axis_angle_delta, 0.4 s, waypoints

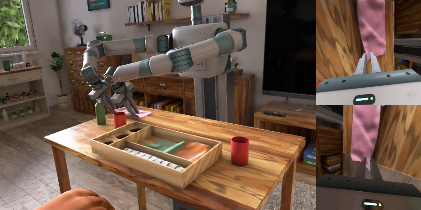R 484 -359 28, -49 0 -87, 87 0 -49, 16. L 486 -173 28, -48 0 -88, -88 0 48, 16. Base. Camera 1425 802 460, -73 -63 -28, -64 77 -6

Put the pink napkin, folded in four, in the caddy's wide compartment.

right position: 1.1 -1.4 3.6; rotation: 0.24 -0.37 -0.90 6.9
left position: 1.0 1.1 4.1; rotation: -0.39 -0.91 0.16 2.8
base: 0.0 0.0 0.0
